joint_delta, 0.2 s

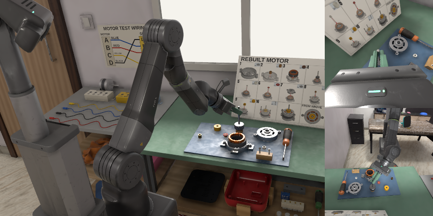R joints 12 46 100 -117 26 -41, 670 -187 111, 57 -52 -63, -67 -74 1, 7. Torso joints 394. Base. Camera -550 -576 813, 75 48 -45, 48 -87 -13

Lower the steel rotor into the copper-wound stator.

R495465506561492438493 B500500500
